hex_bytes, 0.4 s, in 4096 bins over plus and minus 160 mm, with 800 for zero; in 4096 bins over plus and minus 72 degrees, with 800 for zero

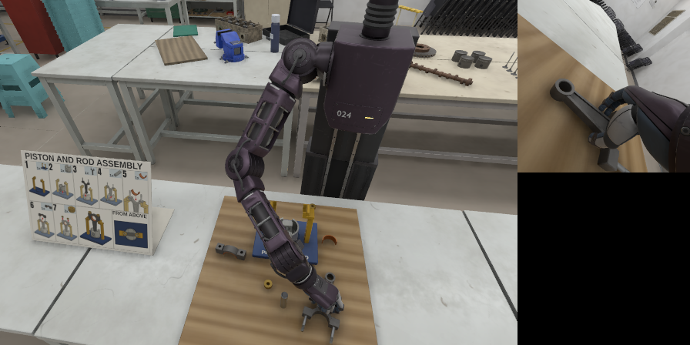R 169 760 308, 6 99 -10, 92 -10 -38, 39, tips 13 13 105, 20 65 105, 5 65 105, -8 34 55, -18 32 50. Base. Camera 789, 0 68 74, 100 0 0

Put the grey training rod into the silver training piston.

800800800800800800B038028428018007C08008007DF801800800800800800800800800800
